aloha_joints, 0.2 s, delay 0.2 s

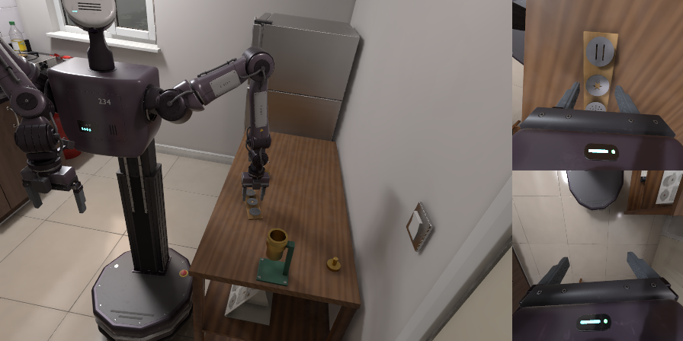R joints 151 3 -133 119 -30 39 -157, 376 -12 279, 0 0 -100, 0 100 0, 110. L joints 32 128 -127 118 -1 4 80, -43 515 43, 0 0 -100, -21 98 0, 66. Torso joints 810. Base. Camera 980 494 872, -83 2 -56, -5 99 10
[0.557, 2.231, -2.224, 2.053, -0.013, 0.065, 1.395, 0.60, 2.639, 0.057, -2.326, 2.071, -0.516, 0.677, -2.749, 1.00, 0.810, 0.000, 0.000, 0.000]

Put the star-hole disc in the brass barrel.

[0.582, 2.188, -2.254, 2.028, 0.002, 0.044, 1.404, 0.60, 2.639, 0.059, -2.327, 2.073, -0.516, 0.677, -2.750, 1.00, 0.810, 0.000, 0.000, 0.000]
